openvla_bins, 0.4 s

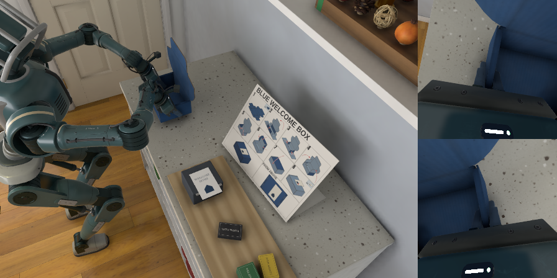R -132 -115 1460, 49 37 79, 41 70 -59, 9. L -218 -261 1585, 49 38 79, 41 70 -59, 9. Base. Camera 1093, 0 -64 -77

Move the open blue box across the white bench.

128 128 128 128 128 128 20 128 128 128 128 128 128 18 128 127 128
